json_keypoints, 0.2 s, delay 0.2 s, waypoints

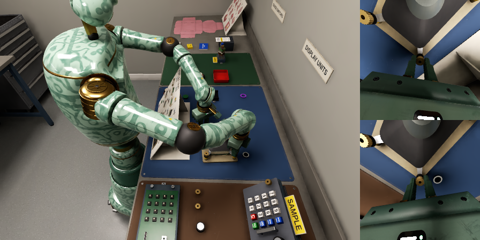R 534 -294 62, 0 0 -100, 76 65 0, 20. L 439 -102 63, 0 0 -100, -96 -29 0, 20. Base. Camera 215 -793 848, 11 69 -71, 98 -20 -5
{"right": {"points": [534.1, -293.8, 182.1, 518.9, -307.0, 62.1, 549.7, -280.6, 62.2]}, "left": {"points": [439.1, -102.8, 183.0, 419.9, -108.0, 62.9, 458.4, -96.4, 63.0]}, "base": [0.0, 0.0, 0.000]}

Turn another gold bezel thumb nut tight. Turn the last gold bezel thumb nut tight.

{"right": {"points": [533.4, -293.1, 182.7, 514.5, -291.2, 62.7, 552.4, -295.5, 62.7]}, "left": {"points": [439.6, -102.3, 182.9, 423.8, -91.2, 63.0, 454.9, -112.9, 62.9]}, "base": [0.0, 0.1, -0.001]}
